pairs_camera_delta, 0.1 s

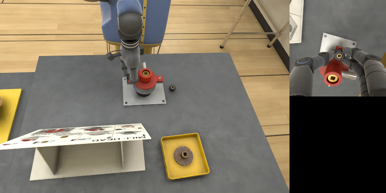R -61 -87 784, -6 51 86, -30 -83 47, 20, tips 0 -21 176, 15 22 178, -15 22 178. Base. Camera 763, 7 -51 -86

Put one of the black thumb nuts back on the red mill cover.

position x=+0 y=+0 z=+0 rotation rx=-0.1 ry=+0.0 rz=+0.0 grip=+5 thumb thumb_x=+0 thumb_y=-3 thumb_z=+0 index index_x=+0 index_y=+3 index_z=+0 middle middle_x=+0 middle_y=+3 middle_z=+0 | base forward=+0 left=+0 turn_left=+0.0
